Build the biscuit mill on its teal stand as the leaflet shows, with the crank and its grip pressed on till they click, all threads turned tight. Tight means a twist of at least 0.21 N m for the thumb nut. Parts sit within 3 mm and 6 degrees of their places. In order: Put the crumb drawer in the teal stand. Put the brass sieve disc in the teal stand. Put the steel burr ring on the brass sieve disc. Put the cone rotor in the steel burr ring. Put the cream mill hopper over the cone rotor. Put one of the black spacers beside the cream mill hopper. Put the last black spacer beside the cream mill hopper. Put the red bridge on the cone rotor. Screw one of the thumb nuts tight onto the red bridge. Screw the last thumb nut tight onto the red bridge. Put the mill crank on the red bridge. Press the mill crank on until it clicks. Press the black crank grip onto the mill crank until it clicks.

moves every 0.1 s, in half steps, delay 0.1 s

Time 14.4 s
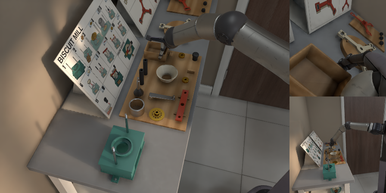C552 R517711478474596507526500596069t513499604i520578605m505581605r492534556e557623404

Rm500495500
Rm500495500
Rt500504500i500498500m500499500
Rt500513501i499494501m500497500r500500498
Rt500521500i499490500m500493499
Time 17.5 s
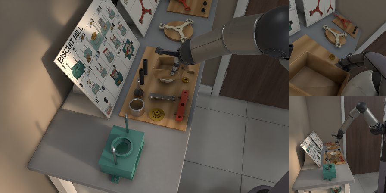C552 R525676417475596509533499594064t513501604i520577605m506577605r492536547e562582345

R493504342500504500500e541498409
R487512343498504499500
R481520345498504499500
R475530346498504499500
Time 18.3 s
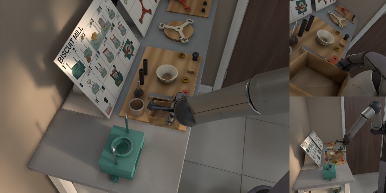C552 R518682371475596511537499593064t513501604i520577605m506577605r492536547e569588321

R469592383498504499500e464576460
R473606406497504501500
R481612429497504501500
R489602456
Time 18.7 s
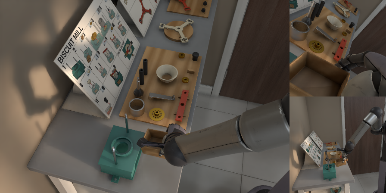C552 R513696354476597511539499592064t513501604i520577605m506577605r492536547e563601315

R495582475
R500552490
hold
Rt500524499i500488501m499488499
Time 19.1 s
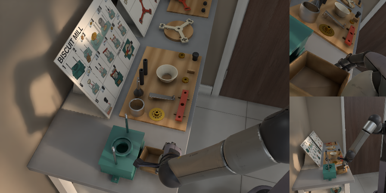C552 R512709349476597511540500592064t513501604i520577605m506577605r492536547e560609313

R503502499
hold
hold
hold
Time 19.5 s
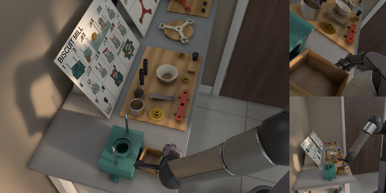C552 R512710349476597510540500592064t512501604i520577606m505577605r492536547e560610313

hold
hold
R502500501
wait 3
R507498497503502507500t502528498i499486500m499486499
R511496495507502515500t502531497i499484500m499485498
R515494493508502520500
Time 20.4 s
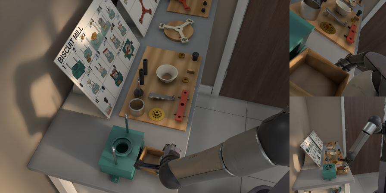C552 R512710350475596511541500591063t512501604i520577606m505577606r492536547e561610312

R515492493508502520500
R511492495507502515500t502532496m500485498
hold
hold
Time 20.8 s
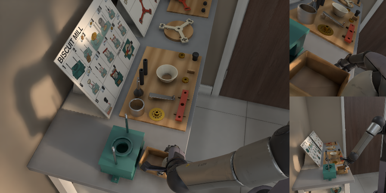C552 R513709349466593515542500591063t512501604i520577606m505577605r492536547e565611307

hold
hold
R497494501502500501500
R494490501
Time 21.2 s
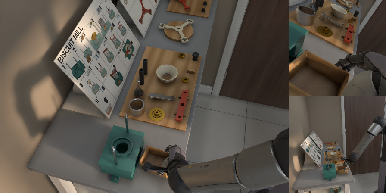C552 R513709349465592516542500591063t512501604i520577606m505577605r492536547e565611307

R488490504503500499500
R485492504
R484496506
R482498505
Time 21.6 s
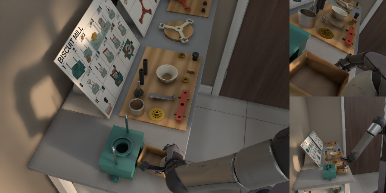C552 R511708350466592517542499591063t512501604i520577606m505577605r492536547e564612308

R485498497
R488498489
R491498489499498502500
R492500494
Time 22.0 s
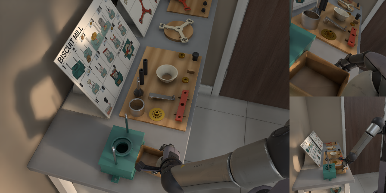C552 R509708349466592517542499591063t512501604i520577606m505577605r492536547e563613308

R486500503499494502500
R482500509500492500500
R482500509
hold
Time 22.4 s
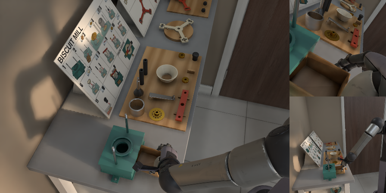C552 R506708350465592516539499592063t513502604i520577606m505577605r492536547e562613309

hold
hold
hold
R492502504501494503500
R483504510501488503500
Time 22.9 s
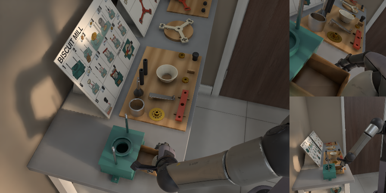C552 R505708350465592516538499592063t513502604i520577606m505577605r492536547e561614309

R473506518500484500500
R468506522500484500500
R466506520500486500500
R469506520t500531496e478510521
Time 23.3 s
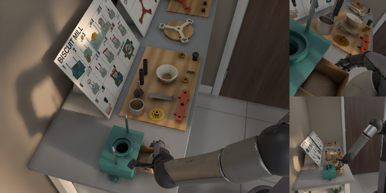C552 R500710353464592513531499595063t513502604i520577606m505577605r492536547e559615311

R478502514500494500500
hold
R495498504
hold
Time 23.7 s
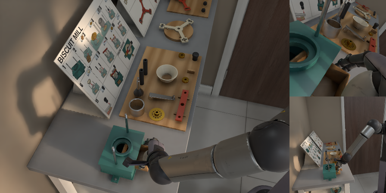C552 R497710355463592512528499596063t512502604i520577606m505577605r492536547e557616313

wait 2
Rt501523499i499488500m500488499
R503500499t500508500i500496500m500496500
Rt500499500i500501500m500501500
Rt500498500i500502500m500502500
Rt500497500i500503500m500503500
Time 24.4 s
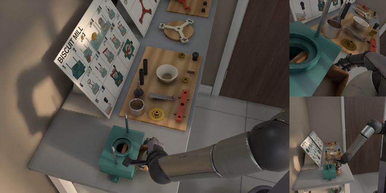C552 R497710355463592512528499596069t512498604i520580605m505580606r492536547e557616313

Rt500497500i500504500m500504500
Rt500493500i500507500m500507500r500499504
Rt501495500i500504500m500505500
Rr500499504
Rr500499504
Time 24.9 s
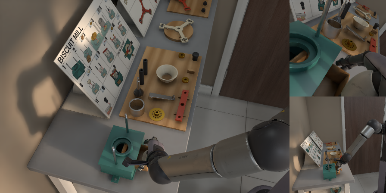C552 R497710355463592512528499596080t512492604i520584606m505586606r492535551e557616313

Ri500502499r500499504
hold
R507498497r500500502
R522496493499500497500
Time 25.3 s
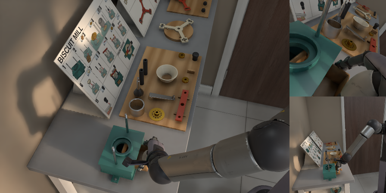C552 R497710355463592512528499596079t513492604i520582606m505586606r492534555e557616313

R542496485497500493500
R560500476497498491500
R571506464494498488500
R569512453495498487500
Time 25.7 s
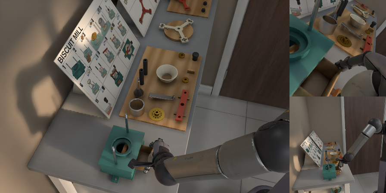C552 R505710352467594510528499596079t513492604i520582606m505586606r492534555e560613311

R560516445495498487500
R534514441496500485500
R507512441495500487500
R476506457
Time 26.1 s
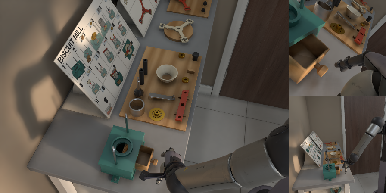C552 R512713343474596508527500596079t513492604i520582606m505586606r492534555e563612309

R459502479
R448498498
R445496508
R452496510
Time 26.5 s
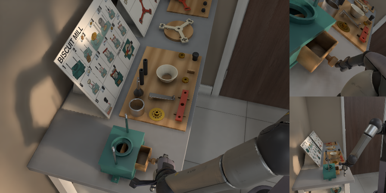C552 R505713341476597507527500596079t513492604i520582606m505586606r492534555e559615312

R462498510500498500500
R473498508
R479498505
R488498504
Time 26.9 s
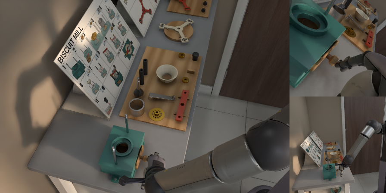C552 R499713343477597507527500596079t513492604i520582606m505586606r492534555e556617314

R493498503
hold
hold
hold
R512478496t500506501i500502499m500497500e506476502
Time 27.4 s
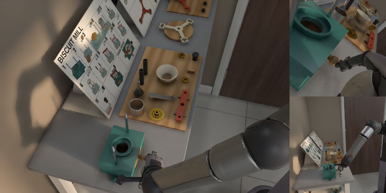C552 R498713343476597507527500596079t513492604i520582606m505586606r492534555e555618315

R524460500500498500500t500513501i500494499m500489500
R533444530501486496500t500513500i500494499
R535442568503474492500t500510500m500489500
R535452607506462487500t500508500i500494499m500489500
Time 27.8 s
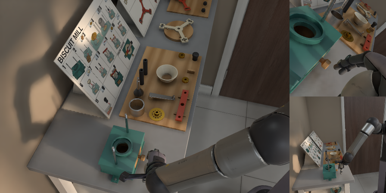C552 R501707346477597506521499598057t513506605i519576606m505575606r492534555e558610315

R535464632507456486500t500504500i500490500m500490500
R533478645507452483500t500503500i500490500m500495500
R530488650507452483500t500502500i500496500m500496500
R524496651507452483500t500503500i500497500
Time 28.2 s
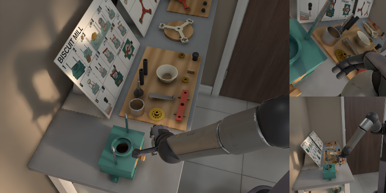C552 R507702370485599504494495600043t513510605i519566606m505566606r492534555e558603320

R520502650507452483500
R514510644507452483500t500503500
R510516636507456483500t500506499i500496499m500497499
R507520612506462485500t500502500i501500500m500500499
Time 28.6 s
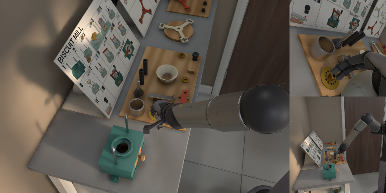C552 R508704390492600505471493596038t513514605i519564606m505564606r492534555e551606328

R505520584506472487500m500501500
R503514551505482493500
Rt500499500
R503502509
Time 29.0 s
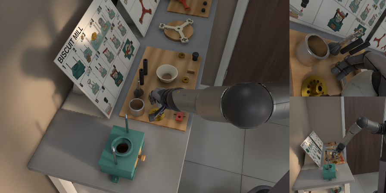C552 R509707401497600506459493591038t513514605i520565606m505565605r492534555e547611332

hold
R503500499500500500500
hold
R501502498t500505500i499495500m500495500
R501516498t500506500i500494500
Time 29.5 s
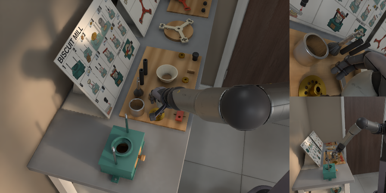C552 R509707401497600506459493591038t513514605i520565606m505565606r492534555e547612332

R501534498i500494500m500494500
R501546498t500506500i500494500m500494500
R501550498t500505500i500494500m500494500
R501536498t500505500i500493500m500494500
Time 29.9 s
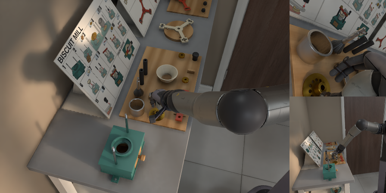C552 R509712401497600506459493591024t513521605i520557606m505557606r492534555e546618331

Rt500505500i500493500m500494500
Rt500506500i500493500m500494500
Rt500506500i500493500m500494500
Rt500502499i499497499m500498499
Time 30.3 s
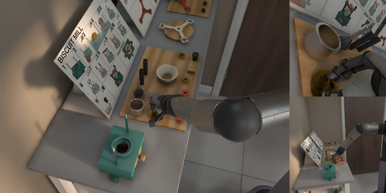C552 R509716401497600506459493591013t513526605i520550606m505551606r492534555e545621331

Rt500507498i499496498m500497498r500500499
Rt501512496i498495497m500495497r500500497
Rt501515495i499494497m500494497
Ri499494498
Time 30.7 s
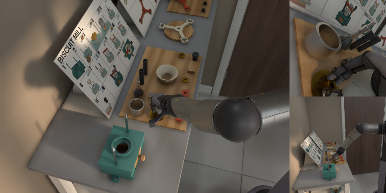C552 R509716401497600506459493591011t513526605i520549605m505550605r492534554e545621331

Ri499493498m500493497r500500498
Rr500500498
Rr500500498
hold
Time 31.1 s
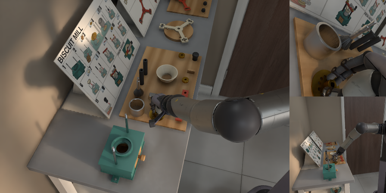C552 R509716401497600506459493591010t513527604i520549606m506550605r492534550e545621331

Rm499493497r500500498
hold
hold
Rr500501498
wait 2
R502476497500496500500
R501454491500490500500r500501499
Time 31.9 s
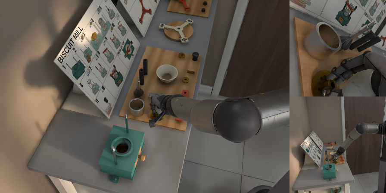C552 R509716401497600506459493591010t513527604i520549606m505550605r492535547e545621331

R501426474500480500500e527442472
R501406452500472500500e541428458
R501396428501464498500
R502396409501460498500
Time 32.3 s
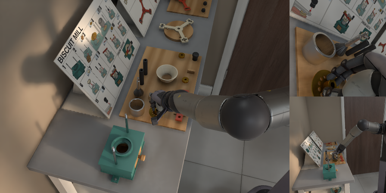C552 R509705397496600506450493586010t513527604i520549606m505550605r492536547e550611325

R500402395501458498500
R494408386500456500500
R482418383500456500500
R467426382500456500500
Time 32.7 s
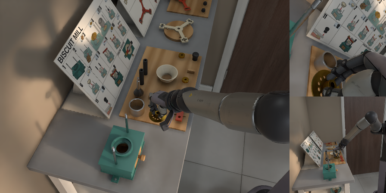C552 R508690381496600506432493573010t513527604i520549606m505550605r492536547e563597318

R440440393500456500500
R415456409500456500500
R390484431500456500500
R379512453497456501500
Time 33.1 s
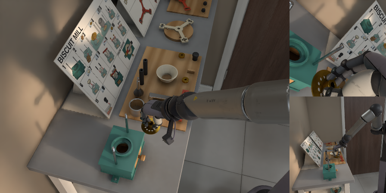C552 R499682365495600505417493555010t513527604i520549606m505550605r492536547e566588324

R391544471497458501500e430556534
R414570484497462501500
R448576491499468502500
R475568495500476500500
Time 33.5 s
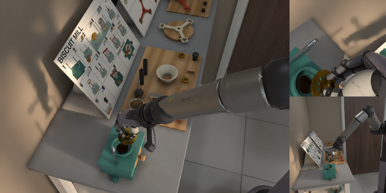C552 R482689360494600502407494536010t513527604i520549606m505550605r492536547e556598328

R492546497499484502500
hold
hold
hold
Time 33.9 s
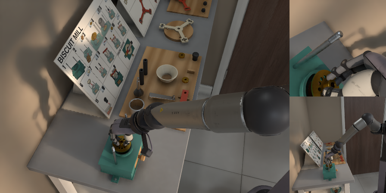C552 R480696360494600502404494527010t513527604i520549606m505550605r492536547e553606324

hold
hold
R503498499
R502502501
R502504501
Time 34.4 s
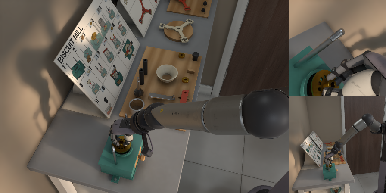C552 R480696360494600501404494527010t513527604i520549606m505550605r492536547e553606324

R502506501501500503500
R502508501
R503510499
R501510498
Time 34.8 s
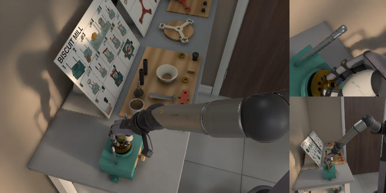C552 R480698360493600502404493527010t513527604i520549606m505550605r492536547e553608323

R501510498
R503510499
R504510501
R503512499
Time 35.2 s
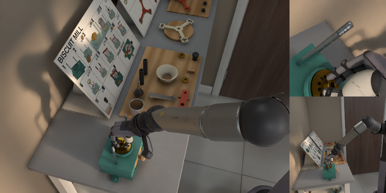C552 R480700360493600502404492527010t513527605i520548605m505550605r492536547e552610322

R502512501
R502510501
R502496501
hold
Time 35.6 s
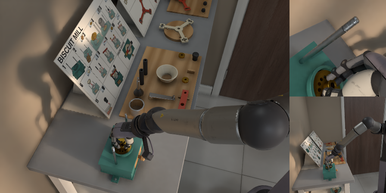C552 R480701360493600502404492527010t513527604i520548605m505550605r492536547e552612322

hold
hold
hold
hold
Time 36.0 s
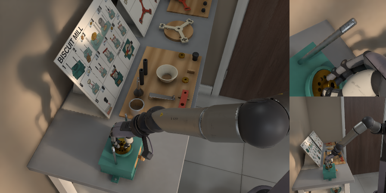C552 R480700360493600502404493527010t513527604i520548605m505550605r492536547e552611322

hold
R503500499
R504502501
R504504501
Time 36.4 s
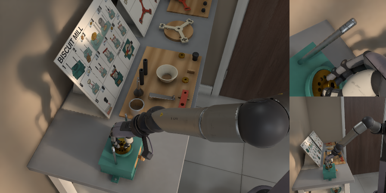C552 R480701360493600501404492527010t513527604i520548605m505550605r492536547e552611322

R503506502
Rt502514496
R502502501
hold
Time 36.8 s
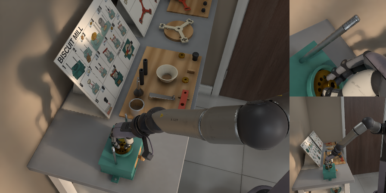C552 R480701360493600502404492527010t513527605i520548605m505550605r492536547e552612322

hold
Rt501510497i499496498m500495498
Rt500503499i500499499m500499499
Rt500499500i500501500m500501500
Rt500498500i500502500m500502500
Rt500497500i500503500m500503500
Rt500496500i500505500m500505500
Rt500486500i500515500m500512500r500499504
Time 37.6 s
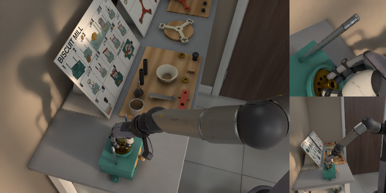C552 R480701360493600502404492527016t513524604i521552605m505554605r492536547e552612322

Rt499475499i499521500m500519500r500498505
Rt499464497i499526500m500525500r500498506
Rt500462494i499521500m500526500r500499505
Rt500460492i500523500m500527500r500500504
